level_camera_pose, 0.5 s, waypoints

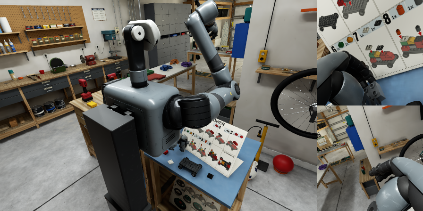R 225 79 967, -35 57 75, 91 1 42, 96, tips 17 -13 122, 29 106 123, 6 107 125, -18 107 121. L 116 803 881, 0 100 0, -49 0 -87, 26, tips 17 -26 123, 26 -69 125, 6 -69 124, -13 -41 58. Base. Camera 1687, -3 46 89, 100 7 0
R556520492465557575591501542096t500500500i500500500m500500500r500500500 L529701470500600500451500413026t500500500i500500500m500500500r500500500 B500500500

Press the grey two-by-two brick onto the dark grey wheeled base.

L538696444501600501437501422011t501483495i499509498m500509497r500499500
